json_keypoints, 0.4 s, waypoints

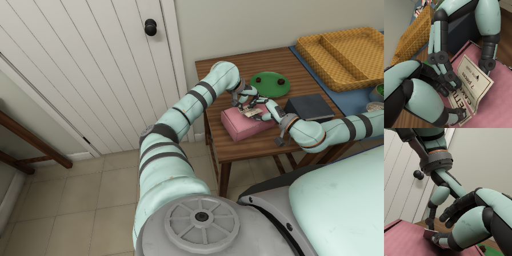R 427 -68 96, 63 47 -61, 74 -14 66, 18, tips 14 23 105, 18 54 105, 4 54 105. L 469 -72 75, 1 -1 -100, -8 100 -1, 30, tips 13 -18 104, 18 -60 105, 4 -60 105. Base. Camera 50 226 614, 59 -11 -80, -30 -95 -9
{"right": {"points": [351.3, -124.9, 169.3, 413.1, -65.5, 83.2, 441.0, -70.8, 107.9], "thumb": [13.7, 23.3, 104.6], "index": [18.0, 53.6, 105.2], "middle": [4.0, 53.6, 105.2]}, "left": {"points": [468.1, -70.4, 195.4, 467.1, -47.1, 75.1, 471.3, -96.8, 75.8], "thumb": [12.9, -18.0, 104.3], "index": [17.8, -60.3, 105.3], "middle": [3.6, -60.5, 105.0]}, "base": [0.0, 0.0, 0.000]}

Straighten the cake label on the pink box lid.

{"right": {"points": [351.4, -124.8, 166.0, 412.9, -65.4, 79.7, 441.2, -70.7, 104.6], "thumb": [12.6, 23.3, 104.6], "index": [18.9, 54.3, 104.8], "middle": [4.0, 54.5, 105.0]}, "left": {"points": [468.5, -68.5, 187.0, 467.1, -46.1, 66.5, 471.4, -96.4, 67.6], "thumb": [12.6, -18.0, 105.2], "index": [17.8, -60.9, 105.2], "middle": [3.5, -60.3, 104.9]}, "base": [0.0, -0.2, 0.000]}
